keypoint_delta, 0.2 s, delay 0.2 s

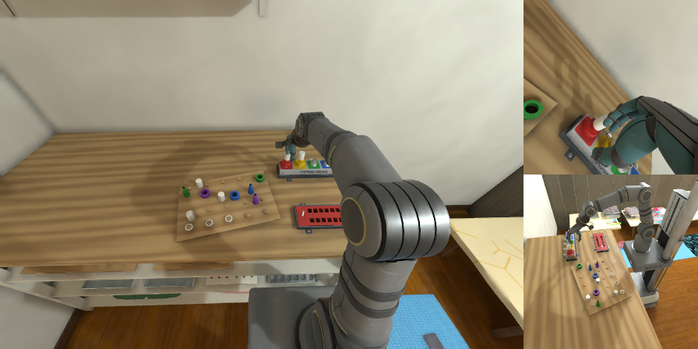R 104 452 534, 1 100 0, -7 0 100, 32, tips 12 18 105, 20 62 105, 6 62 105. Base. Camera 583, 0 72 70, 100 0 0

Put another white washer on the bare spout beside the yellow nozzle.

R410524419497500495501500504t500500500i500501500m500500500 B500500500
